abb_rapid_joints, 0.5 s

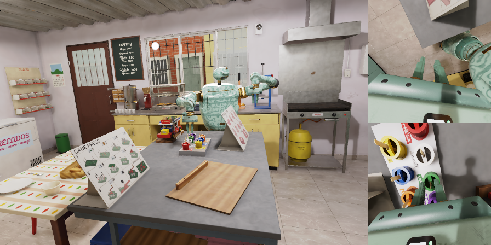R joints 98 40 -87 55 111 -98 66, 657 -389 981, 19 -7 -98, -35 -94 0, 24. L joints 122 50 -89 112 156 -126 52, 424 220 1133, 1 -1 -100, -84 -54 -1, 24. Torso joints 304. Base. Camera 2279 -576 1413, -97 9 -21, 10 99 -7
T_ROB_R: MoveAbsJ [97.5,40.1,-87.1,55.0,111.3,-98.1,65.9], vmax, fine, tool0;
T_ROB_R: g_MoveTo 23.7;
T_ROB_L: MoveAbsJ [122.0,50.2,-88.5,112.5,155.8,-126.3,51.8], vmax, fine, tool0;
T_ROB_L: g_MoveTo 23.7;
Set_torso [303.8];
Set_base [0.0,0.0,0.0];

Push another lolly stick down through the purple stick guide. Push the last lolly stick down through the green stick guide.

T_ROB_R: MoveAbsJ [108.9,44.8,-89.6,68.6,122.1,-111.2,80.2], vmax, fine, tool0;
T_ROB_L: MoveAbsJ [121.9,50.2,-88.5,112.5,155.7,-126.3,51.8], vmax, fine, tool0;
